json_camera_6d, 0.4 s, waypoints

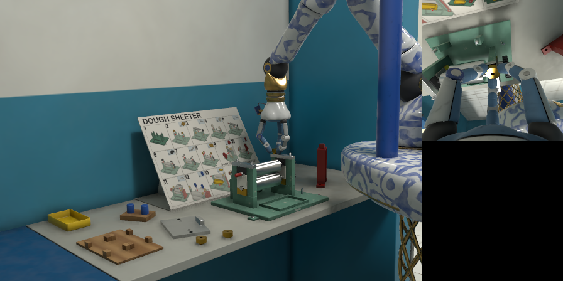R 201 26 1490, 2 99 15, 100 -2 2, 19, tips 0 -18 146, 15 9 146, -14 8 145. Base. Camera 407, -3 -99 -15
{"arm": {"position": [0.201, 0.026, 1.490], "rotation": [-0.021, -0.154, 0.988, 1.000, -0.024, 0.018], "gripper": 0.019, "thumb": [0.000, -0.018, 0.146], "index": [0.015, 0.009, 0.146], "middle": [-0.014, 0.008, 0.145]}, "base": [0.000, 0.000, 0.000]}

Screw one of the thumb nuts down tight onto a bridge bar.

{"arm": {"position": [0.201, 0.025, 1.491], "rotation": [0.401, -0.154, 0.903, 0.916, 0.043, -0.399], "gripper": 0.003, "thumb": [0.000, -0.004, 0.138], "index": [-0.005, -0.004, 0.133], "middle": [0.004, 0.000, 0.135]}, "base": [0.000, 0.000, 0.000]}
